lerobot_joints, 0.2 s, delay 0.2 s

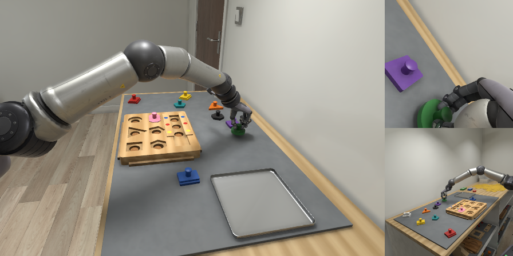R joints 140 49 -22 59 -48 -33 46, 449 -655 852, 0 0 -100, 37 -93 0, 12, tips 13 27 104, 20 52 105, 5 52 104, -9 35 51. Torso joints 641. Base. Camera -307 -514 1250, 88 4 -48, 6 -100 3
{"j1.pos": 140.5, "j2.pos": 49.2, "j3.pos": -22.1, "j4.pos": 59.0, "j5.pos": -48.2, "j6.pos": -33.5, "j7.pos": 46.0, "grip.pos": 15, "thumb_x.pos": 12.8, "thumb_y.pos": 27.3, "thumb_z.pos": 103.6, "index_x.pos": 20.1, "index_y.pos": 51.8, "index_z.pos": 105.0, "middle_x.pos": 5.0, "middle_y.pos": 51.6, "middle_z.pos": 104.5, "ring_x.pos": -8.8, "ring_y.pos": 34.7, "ring_z.pos": 50.6, "t1.pos": 641.4, "forward.pos": 0.0, "left.pos": 0.0, "turn_left.pos": 0.0}

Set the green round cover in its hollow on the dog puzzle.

{"j1.pos": 143.0, "j2.pos": 48.6, "j3.pos": -22.7, "j4.pos": 58.5, "j5.pos": -47.7, "j6.pos": -35.8, "j7.pos": 44.4, "grip.pos": 12, "thumb_x.pos": 12.9, "thumb_y.pos": 29.4, "thumb_z.pos": 102.7, "index_x.pos": 20.0, "index_y.pos": 50.9, "index_z.pos": 104.8, "middle_x.pos": 5.0, "middle_y.pos": 50.6, "middle_z.pos": 103.8, "ring_x.pos": -8.8, "ring_y.pos": 34.7, "ring_z.pos": 50.5, "t1.pos": 641.4, "forward.pos": 0.1, "left.pos": 0.0, "turn_left.pos": 0.0}
